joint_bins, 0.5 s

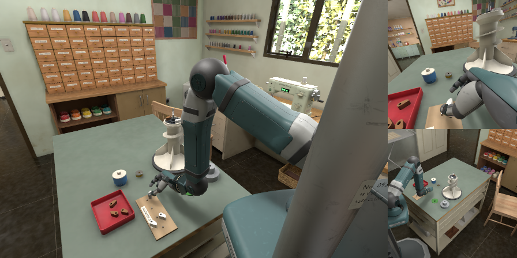R joints -42 58 123 -61 62, 433 387 47, 5 76 -65, 100 -5 2, 22, tips 15 21 124, 15 72 126, 6 43 74. Torso joints 693. Base. Camera -176 328 635, 87 -16 -46, -17 -99 2

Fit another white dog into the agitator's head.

127 139 121 124 128 58 128 128 128 128 128 128 128 128 128 128 128 128 128
